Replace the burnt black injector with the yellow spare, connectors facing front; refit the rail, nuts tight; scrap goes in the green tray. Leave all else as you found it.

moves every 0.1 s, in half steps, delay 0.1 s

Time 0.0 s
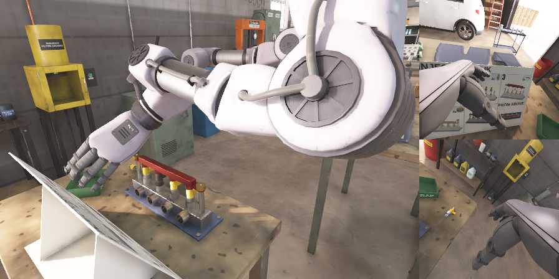C523 R465566476500600500425500566096t515488623i526605624m505606625r484606622l460602603e560508431 L438558363445571543553490584096t515512623i526395624m505394625r484394622l460398603e524515297

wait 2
Lr501511501l500502501
Lr504542494l505524507
Lr505563467l511553495
Lr503550447l512560467
Lr501521458l507537454
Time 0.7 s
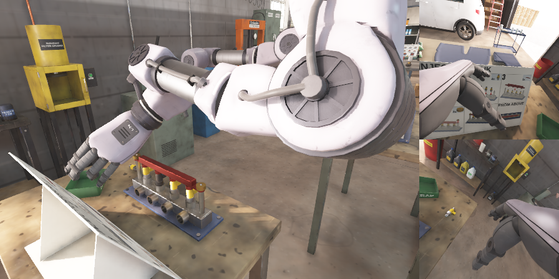C523 R465566476500600500425500566096t515488623i526605624m505606625r484606622l460602603e560508431 L438558363445571543553490584096t515512623i526395624m505394625r488438613l466426609e524515297

Lr500503480l501510466
Lr500501493l499498485
Lr500500495l500499494
hold
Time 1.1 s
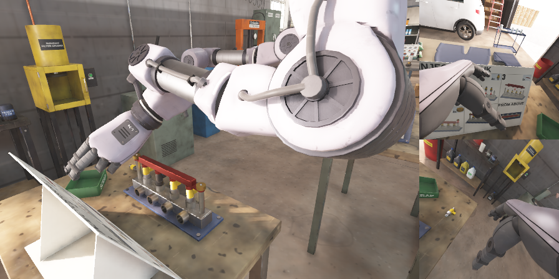C523 R465566476500600500425500566096t515488623i526605624m505606625r484606622l460602603e560508431 L438558363445571543553490584096t515512623i526395624m505394625r489461570l473462563e524515297

Rr501490501l500498501
Rr504458494l505476507
Rr505437467l511447495
Rr503450447l512440467
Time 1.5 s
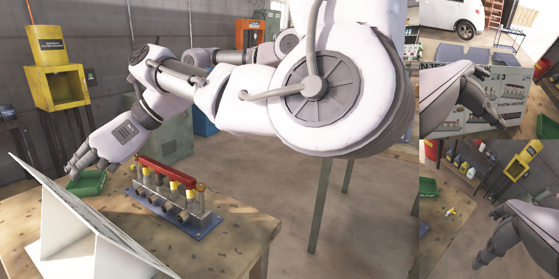C523 R465566476500600500425500566096t515488623i526605624m505606625r485589623l462595606e560508431 L438558363445571543553490584096t515512623i526395624m505394625r489460566l473462560e524515297

Rr501479458l507463454
Rr500496480l501490466
Rr500499493l499502485
Rr500500495l500501494
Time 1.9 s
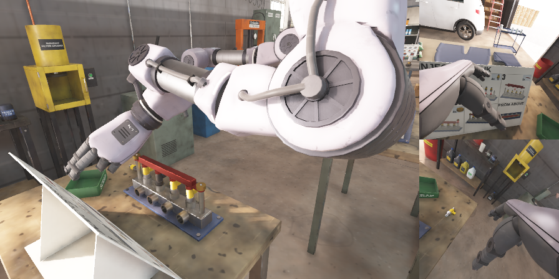C523 R465566476500600500425500566096t515488623i526605624m505606625r489540571l473537566e560508431 L438558363445571543553490584096t515512623i526395624m505394625r489460566l473462560e524515297

R502498514504504502500t500503501i500497501m500496500 L493492506502502505500t500497501i500503501m500504500
R504494535511510505500t500507501i499493501m500493500 L480480515505504513500t500493501i499507501m500507500
R508488559519514511500t500510501i499490501m500490500 L468466527507508523500t500490501i499510501m500510500
R509482575525516514500t500511500i499490500m500490500 L458454533510512531500t500489500i499510500m500511500
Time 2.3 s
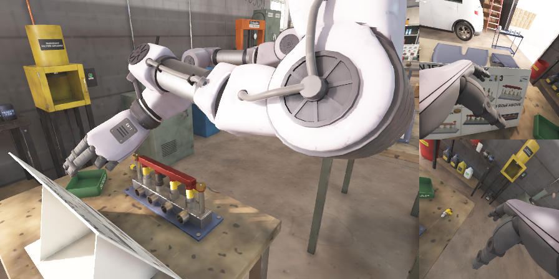C523 R465565480499600504427497568096t515491624i526602626m505603625r489540567l473538560e560508432 L436556365442568545554491583096t515509624i526398626m505398625r489460566l473462560e524515297

R511476580527518517500t500510500i499490500m500489500 L458448538511514534500t500490500i499510500m500511500
R506468578528516520500t500510500i499490500m500489500 L462444540510514536500t500490500i499510500m500511500
R503462570529514522500t500511500i499490500m500489500 L466440544510516536500t500489500i499510500m500510500
R496454560528510524500t500511500i499490500m500489500 L471440544508518535500t500489500i499510500m500511500
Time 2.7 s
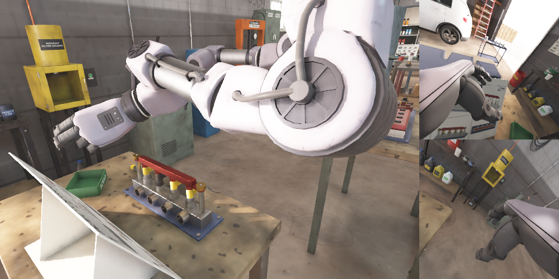C523 R466560496488597523437475574069t515504624i524588626m505589625r489540567l473538560e563509435 L427545373433550555563499577069t515496624i524412626m505412625r489460566l473462560e523516300

R490450546528506526500t500501500i500499500m500497500 L476440542508518535500t500499500i500501500m500503500
R488444541529504527500t501516498i500493499m500492498r500500498l500500498 L480440544508520535500t501484498i500507499m500508498r500500498l500500498
R485440533527500528500t499500500i500498500m500498500r500500499l500500499 L487440547507522532500t499500500i500502500m500502500r500500499l500500499
R479438521524496529500t500502500i500495500m500496500 L492442547505524531500t500498500i500505500m500504500
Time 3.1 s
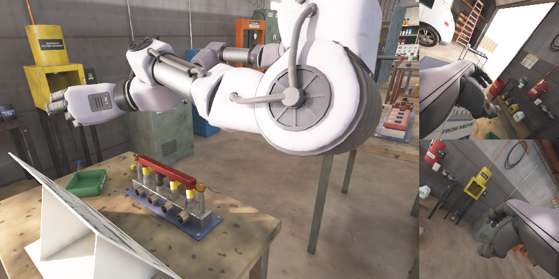C523 R464549508473586543448449569051t515514624i524580626m505579625r489540566l473538559e565510435 L421531383432529567572512568050t515486624i524420626m505421625r489460566l473462559e523517303

R479434512524492529500t500504500i500497500m500498500 L497444549504524530500t500496500i500503500r500500501
R477430502523486526500t502528494i499486498m500488497r500500498l500500499 L503446550501526531500t502472494i499514498m500512497r500500499l500500499
R476428495523482526500t500499500i500499500m500499500r500500501l500500501 L510450553498528528500t500501500i500501500m500501500r500500501l500500501
R475426488523480526500t499493501r500500501 L516456556496530527500t499508501i500497500
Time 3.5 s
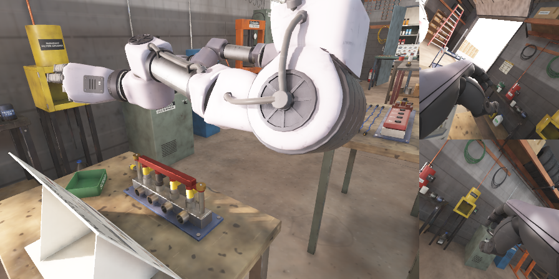C523 R459535512454571554457429556032t516526623i523572625m505573624r489540565l473538559e565511435 L421519394440514579579528555032t516474623i523428625m505427624r489460565l473462559e521518307

R478428481521480525500m500506502 L521462558495530524500m500494502r500500501
R481424478521480525500t500495501 L529466562494530523500t500505501
R485426475521480525500i500501500 L534470560492530523500
R488426470522478524500 L538472560490530522500
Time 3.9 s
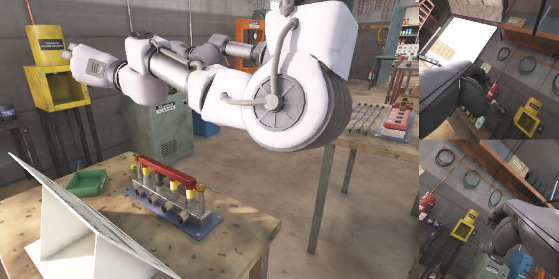C523 R453518508434551556465414538041t515519624i523575625m505575625r489540566l473538560e566511434 L426510407457507590582544536042t515482624i523425625m505425625r489460566l473462560e521519311

R492430465522478524500 L541474554489530524500
R497428463522478524500 L544474553491530524500
R502430461523478522500 L547476551493530525500
R505436460524478520500 L549476547493530525500
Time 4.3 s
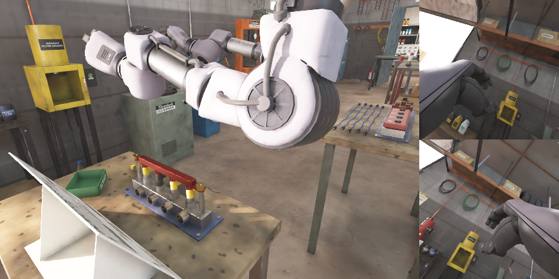C523 R451502501419530551476405518042t515518625i523575625m505575625r489540566l473538560e567512434 L435504419476508597579560515042t515482625i523425625m505425625r489460566l473462560e520520315

R509444458525474518500 L551476541494530528500
R510456459524472515500 L551480537494528528500
R513474462519470507500 L548484534494528528500
R516494470515468496500 L549486532492528527500
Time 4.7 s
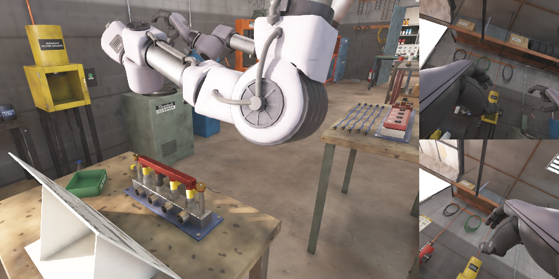C523 R452489492409511539487401498042t515518625i523575625m505575625r489540566l473538560e569513434 L447500428494511599566575496042t515482625i523425625m505425625r489460566l473462560e518521319

R517512482511470485500 L538494528490524526500
R522524495507474475500 L524502529483520527500
R528532506502480468500 L503508528477512527500
R530534516497486463500 L483514527473504525500
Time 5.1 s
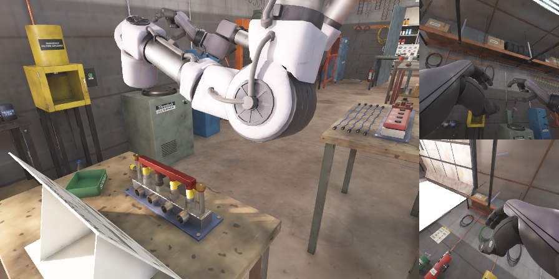C523 R456491487403517520480403485042t515518625i523575625m505575625r489540566l473538560e572514436 L455499435508519598548585479042t515482625i523425625m505425625r489460566l473462560e517521324

R536534523493494464500 L468516522469498523500
R538530531490500464500 L458514518467494520500
R543528535488506464500 L457514513466490517500
R547524542486512463500 L451512510466486515500
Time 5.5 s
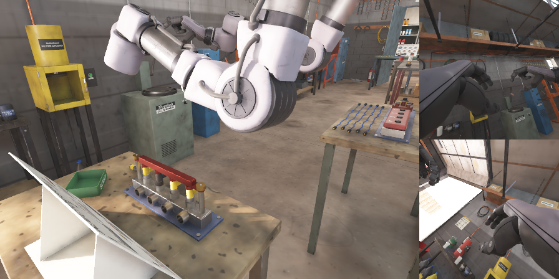C523 R463499491410542513457411487042t515518625i523575625m505575625r489540566l473538560e576515437 L450503439504541591534585460042t515482625i523425625m505424625r489460566l473462560e514521333

R549516542487518467500 L448508502467482513500
R550512545485522471500 L446504497467480513500
R551506546485524475500 L446500493468478512500
R554502545486528478500 L446496488470476508500
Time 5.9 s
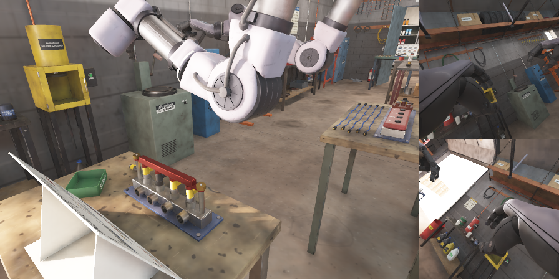C523 R474504500425564516436423502042t515518625i523575625m505575625r489540566l473538560e578516437 L438506440489561578531577444042t515482625i523425625m505424625r489460566l473462560e511520342

R556498546487530481500 L446490484471472506500
R554494541488532483500 L449488481474472508500
R549490538491530487500 L456486480477474507500
R537492526493524492500 L466488482483478503500
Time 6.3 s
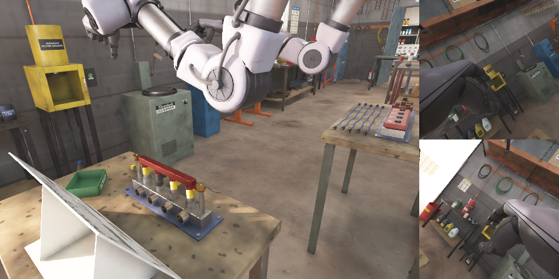C523 R486504510439576523428434524042t515518625i523575625m505575625r489540566l473538560e581517438 L426505436473575561538566435042t515482625i523425625m505424625r489460566l473462560e509518350

R522494515495514496500 L481490489490486502500
R510498507 L492496494
hold
hold
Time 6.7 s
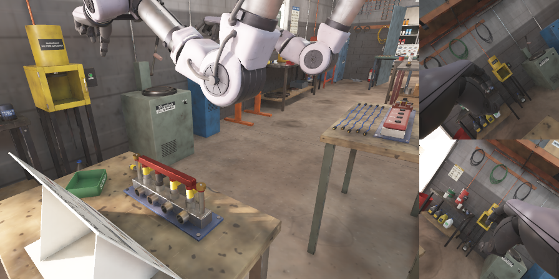C523 R492503514445579527429438535042t515518625i523575625m505575625r489540566l473538560e582517438 L421503433466579551544561434042t515482625i523425625m505424625r489460566l473462560e508517354

hold
B500498502
B500494507
B499488513
B498482520
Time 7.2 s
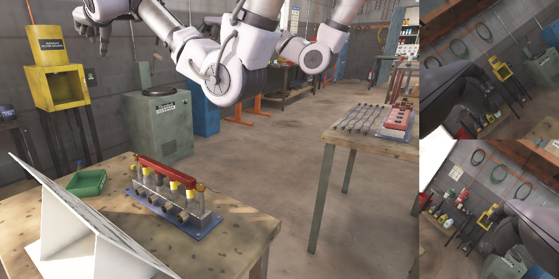C523 R491503514444579527429438534042t515518625i523575625m505575625r489540566l473538560e582517439 L421503432465579551544561435042t515482625i523425625m505424625r489460566l473462560e509517354

R500500500 B498476527
B499470534
B499464541
L501500503 B498458547
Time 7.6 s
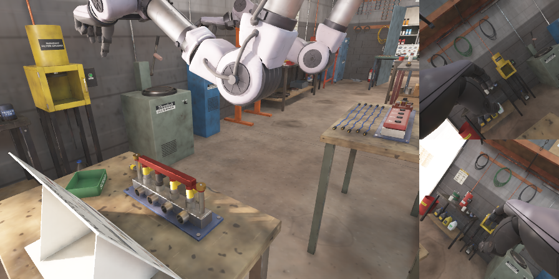C523 R487503514443579522427438529042t515518625i523575625m505575625r489540566l473538560e583517446 L423503427462579548549561438042t515482625i523425625m505424625r489460566l473462560e517517356

B498453552
B498449557
B498445562
B498440568
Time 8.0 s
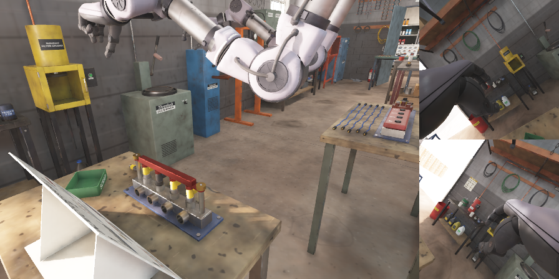C523 R479503513440579514423439517042t515518625i523575625m505575625r489540566l473538560e584517460 L429503418455579542558562446042t515482625i523425625m505424625r489460566l473462560e532517362

B499437571
B499433576
B499430578
B499428580
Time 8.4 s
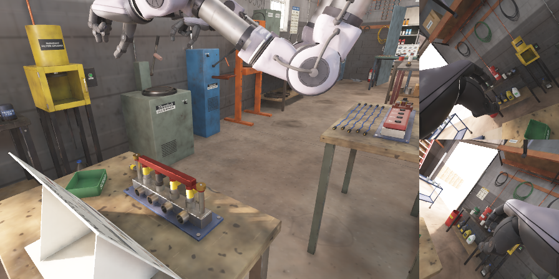C523 R468503510439579501421439501042t515518625i523575625m505575625r489540566l473538560e582517480 L439503406447579532568562460042t515482625i523425625m505424625r489460566l473462560e551517373

B499426583
B499425584
B500423586
B500424585
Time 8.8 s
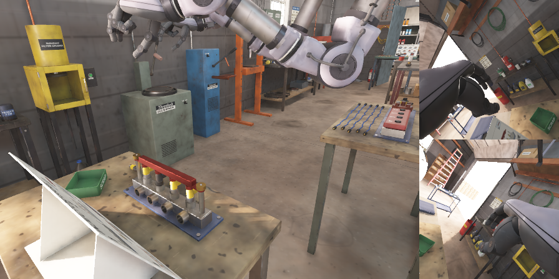C523 R457503504440579486423439482042t515518625i523575625m505575625r489540566l473538560e574517502 L454503396441579518575562477042t515482625i523425625m505424625r489460566l473462560e571517390

B500425586
B499427583
B499427582
B499427582
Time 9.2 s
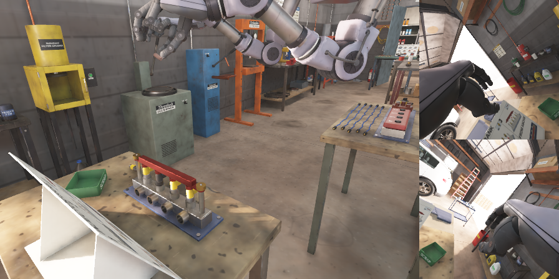C523 R447503495445579472430439464042t515518625i523575625m505575625r489540566l473538560e561517522 L470503390439579503579562496042t515482625i523425625m505424625r489460566l473462560e585517413

B499430578
B499432577
B499435573
B498441567
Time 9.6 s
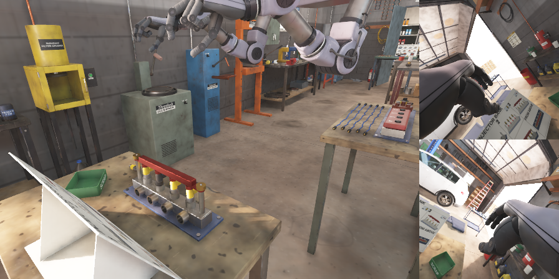C523 R440503484453579460441439448042t515518625i523575625m505575625r489540566l473538560e545517537 L487503388439579489577562515042t515482625i523425625m505424625r489460566l473462560e594517437

R501500498498500499500 B498444563
B498449558
B498454552
B498458547
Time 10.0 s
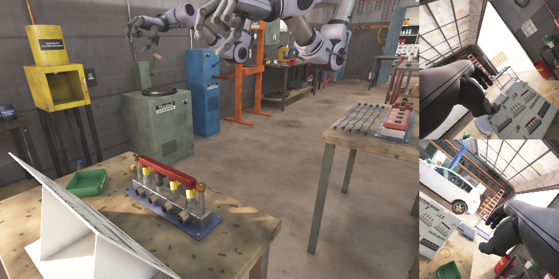C523 R436503475462579452451439438042t515518625i523575625m505575625r489540566l473538560e529517547 L501503389443579478573562529042t515482625i523425625m505424625r489460566l473462560e596517457

B498463541
B499468536
B499475529
B499481521
